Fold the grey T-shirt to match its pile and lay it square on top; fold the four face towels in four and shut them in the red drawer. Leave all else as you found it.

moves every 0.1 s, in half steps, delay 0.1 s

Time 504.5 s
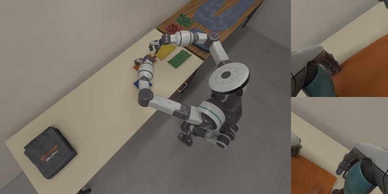C565 R533811535500600500427500568038t521529653i530587655m506587655e669760527 L499837505499600500573501432082t521493653i530391655m506390654e509762373

L505506495t500501500
L505506495t500504500i500497500m500498500
L505508495t501505500i500497500m500497500
L505506495t501505500i500497500
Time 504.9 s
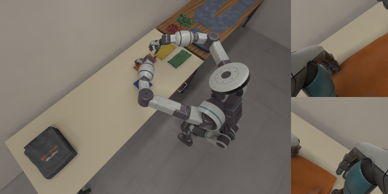C565 R534811535500600500427500568038t521529653i530587655m506587655e669760527 L500837504499600500573501432084t521493653i530389655m506389654e509761373

L505506495t501508500i500495500m500496501
L505506495
Lt500506499m500497500
Lt500502500i500499500m500499500
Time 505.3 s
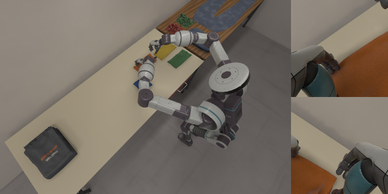C565 R534811535500600500427500568038t521529653i530587655m506587655e669760527 L501837503499600500573501432095t522500654i530385655m506384655e509761372

Lt500494501i500504501m500503500
L500506500t500488501i500507501m500505500
Lt500487501i500508501m500505500
hold
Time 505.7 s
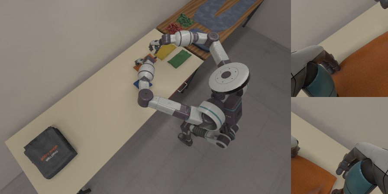C565 R533811535500600500427500568038t521529653i530587655m506587655e669760527 L501837504499600501573501432086t522494654i529388655m506387654e509761372

Lt500495500i500505500m500504500
Lt500500499i500503499m500502500
Lt500503499i500502499m500502500
Lt500502499i500502499m500503500
Li500503500m500504500
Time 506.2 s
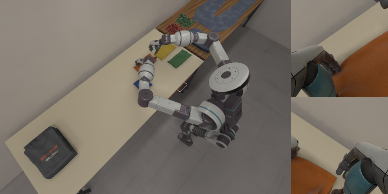C565 R533811535500600500427500568038t521529653i530587655m506587655e669760527 L501837504499600501573501432078t522489654i529392655m506389654e509761372

hold
Lt500499500m500504500
hold
hold
hold
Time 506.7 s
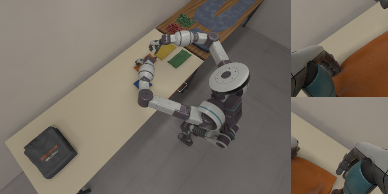C565 R533811535500600500427500568038t521529653i530587655m506587655e669760527 L501837504499600501573501432076t522490653i529393655m506394654e509761372

L500494500
L500482500t500501500
L500472500
L498466498500500500500
R502504498500500502500 L490452486t500501500i500499500m500499500e496474485
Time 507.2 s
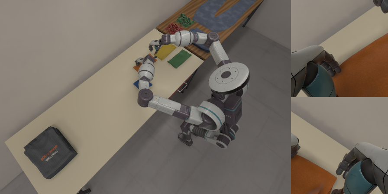C565 R533811535500600500427500568038t521529653i530587655m506587655e669760527 L501834504500600500573500432075t522490653i529394655m506395654e509760371

R502506498502500502500 L482438477502500500500m500498500e493462468
R505508497 L479428466502500502500t500503500i500497500m500496500
R507504495504500503500 L484428461502500502500t500501500i500499500m500499500
R511502494 L491430456502500502500
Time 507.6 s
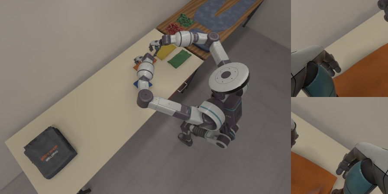C565 R534812534499600501427499568038t521529653i530587655m506587655e670761527 L498823499498600501573502432078t522491653i529393655m506393654e507754366

R514498490502500502500 L495434455t500498500m500502500e492468450
R523484484 L506438450t500499500m500500501e495466446
R533468475 L513444445t500495500i500502500m500501500e495468444
R542452468 L518452442t500499500i500501500m500501500
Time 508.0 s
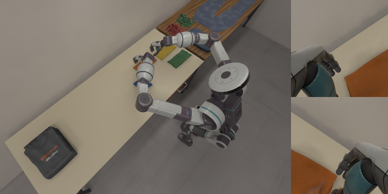C565 R537811532498600502427497568038t521529653i530587655m506587655e673761528 L498809490497600503573504432077t522491653i529393655m506393654e506747355

R542450465 L519460446t500496500i500504500m500505500
R528468476 L514478466t499500500i501500500m500501500
L506492489t500495500i500503500m500501500
Lt500499500i500501500m500501500
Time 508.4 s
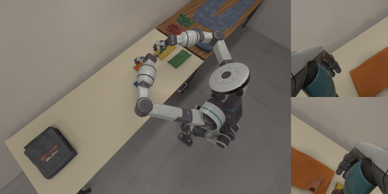C565 R545802526497600503427496568038t521529653i530587655m506587655e680758529 L501800480497600503573504432072t522488653i530395655m506396654e505744345

R497502504 Li500501500m500501500
Lt500495500i500504500m500503500
Lt499500500i500501500m500501500
Lt500495500i500503500m500502500
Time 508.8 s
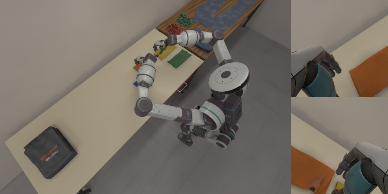C565 R544802526498600502427497568038t521529653i530587655m506587655e680757529 L501801480497600502573503432068t522485653i530397655m506397654e505744346

R500498498 Lt500502500i500499500
R500498500 Li501500500
Li500499500
hold
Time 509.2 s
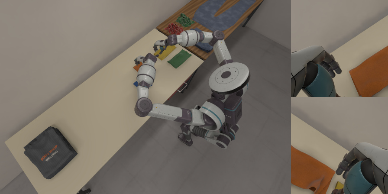C565 R544802526497600502427497568038t521529653i530587655m506587655e680757528 L501801480497600502573503432065t521484653i530398655m506399655e505744346

hold
B498500500
B492500500
B483499500
B473497500
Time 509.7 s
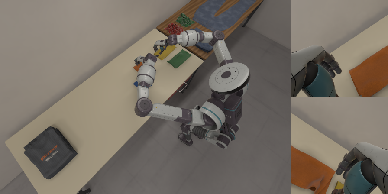C565 R545802526498600502427497568038t521529653i530587655m506587655e680757528 L501801479498600502573503432067t521485653i530398655m506399655e506744345

B463496501
B454495501
B446494501
B439494500
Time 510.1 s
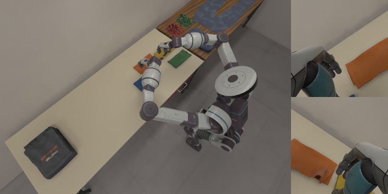C565 R556802517498600502427497568038t521529653i530587655m506587655e691757519 L513801471498600502573503432067t521485653i530398655m506399655e517744336

B434493501
B431493501
B429492501
B427493501
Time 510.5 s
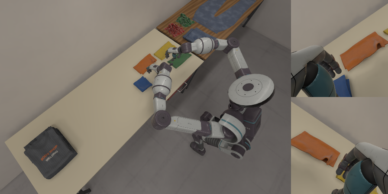C565 R577802501498600502426497568038t521529653i530587655m506587655e712757503 L534801454497600502574503432067t521485653i530398655m506399655e538744320

B427493501
B429493501
B433493500
B438493501
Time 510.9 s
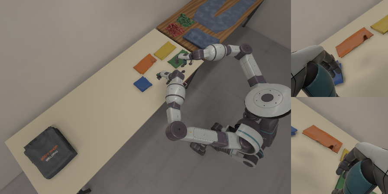C565 R600802482497600502426497568038t521529653i530587655m506587655e735757485 L557801435497600502574503432067t521485653i530398655m506399655e562744301

B443494501
B450495501
B458496500
B468496500
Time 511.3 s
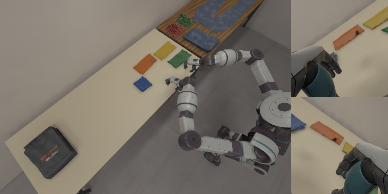C565 R619802467497600502426497567038t521529653i530587655m506587655e754757471 L576801421497600502574504433067t521485653i530398655m506399655e581744287

B477497500
B487499500
hold
hold
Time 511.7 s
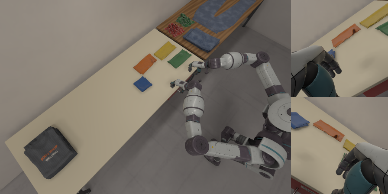C565 R628801461497600502426496567038t521529653i530587655m506587655e763757465 L585800414497600502574504433067t521485653i530398655m506399655e590744280

hold
hold
hold
L502498498
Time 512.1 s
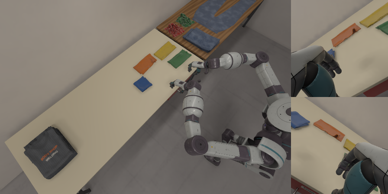C565 R627802461498600502426497567038t521529653i530587655m506587655e762757465 L584801415497600502574503433067t521485653i530398655m506399655e589744280

hold
hold
hold
hold
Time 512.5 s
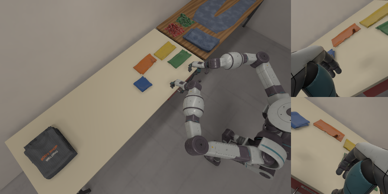C565 R627802461497600502426497567038t521529653i530587655m506587655e763757465 L584801414497600502574503433067t521485653i530398655m506399655e589744280

R517532481509500510500i500501500m500501500
R535566461517502517500t501499500i500502500m500502500
R547590451522502524500t501498500
R542588452524500524500e554556505
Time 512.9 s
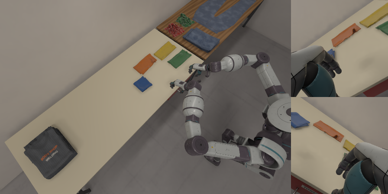C565 R630808458492599508427489567039t521528653i530588655m506588655e767761466 L584801414497600502574503433067t521485653i530398655m506399655e589744280

R535590459524500524500t500498500i500502500m500502500e542558501
R526586464524500524500e531564499
R519582473522500526500e523572494
R514580476522500524500t500499500e517572493
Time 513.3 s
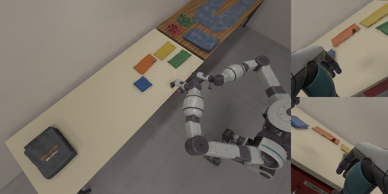C565 R637824450474594524431465564043t521526653i530590655m506590655e776773466 L585801414497600502574503433067t521485653i530398655m506399655e589744280

R511576482524500524500e510570489
R509578481524500524500t500499500i500501500e506574489
R504578487524500526500e500576486
R502580490524500526500t500499500m500501500e495578483
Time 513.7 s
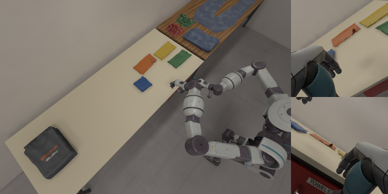C565 R639839446459583538439444556045t521526653i530591655m506591655e779788464 L585801414497600502574503433067t521485653i530398655m506399655e589744280

R494590497524500524500e487580480
R487598504522500524500t500499500i500501500m500501500e478580476
R477602514521500522500e468574474
R470594519519500519500e462568473
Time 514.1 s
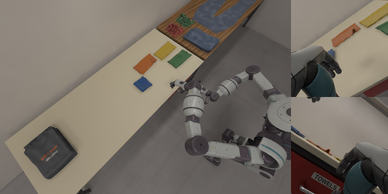C565 R638855445446567550451426546046t521525653i530592655m506592655e777803460 L585801414497600502574503433067t521485653i530398655m506399655e589744280

R477562516512500512500
hold
hold
hold
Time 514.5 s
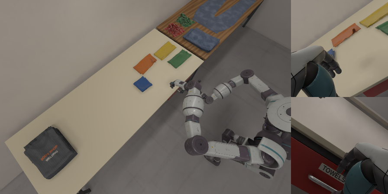C565 R633868448440558555458418539047t521524653i530592655m506592655e771813457 L584801415497600502574503433067t521485653i530398655m506399655e589744280

hold
hold
R500502502
R499504504
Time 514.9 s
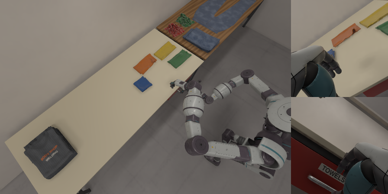C565 R633868448440558555458418539047t521524653i530592655m506592655e772812457 L584801415497600502574503433067t521485653i530398655m506399655e589744280

R499504504
hold
hold
R488512512t500501500i500499500m500499500
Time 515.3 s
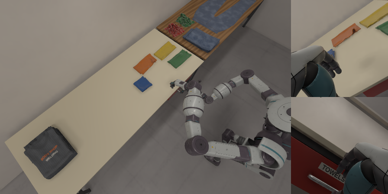C565 R633868449440558555458418539047t521524653i530592655m506592655e772813457 L585801415497600502574503433067t521485653i530398655m506399655e589744280

R476524524i500498500m500498500
R470532532t500503500e473510493
R471532530t501511499i500493499m500496499e473510493
R471530530t500502500i500497500m500498500e473510493
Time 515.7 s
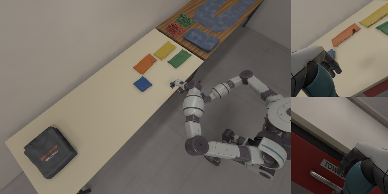C565 R629872453440558555458418539044t521525653i530591655m506590655e769814456 L585801414497600502574503433067t521485653i530398655m506399655e589744280

R473530526t500506499i500495499m500497499e475512492
R483518517t499496500i500501500m500500501e483506495
hold
R500500502t500496501
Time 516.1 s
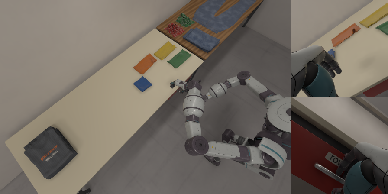C565 R624878458440557555458418539034t522531652i530586654m506586654e764816454 L584801414497600502574503433067t521485653i530398655m506399655e589744280

Rt500500501i500500501m500499500
Rt500504501i500497501m500496500
Rt500505500i500496500m500495500
R500500502500500500500t500506500i500494500m500495500
